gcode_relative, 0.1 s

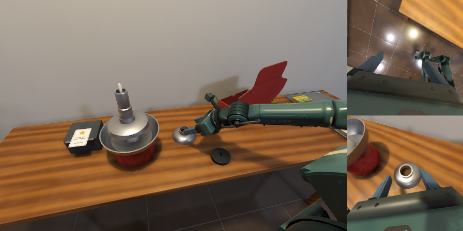R 506 -297 80, 66 36 -66, 48 -88 1, 74. L 342 471 269, 0 0 -100, 0 -100 0, 110. Base. Head -24 39. Camera 108 -35 515, 71 -32 -63, -41 -91 0

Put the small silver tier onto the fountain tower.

T1 G91 G1 X6.9 Y3.8 Z-8.3
